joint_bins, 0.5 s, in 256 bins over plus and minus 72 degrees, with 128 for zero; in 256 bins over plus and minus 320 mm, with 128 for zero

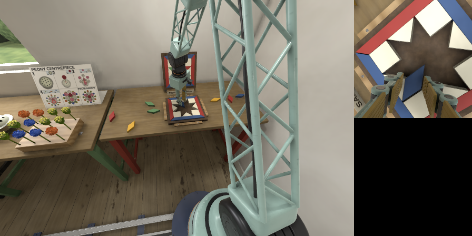R joints -9 34 113 -17 28 -21, 760 65 61, 12 -12 -98, -70 70 -17, 43. Torso joints 25. Base. Camera 58 199 652, 66 -9 -74, -13 -99 0

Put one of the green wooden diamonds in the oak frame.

120 130 117 141 140 106 75 128 128 128 128
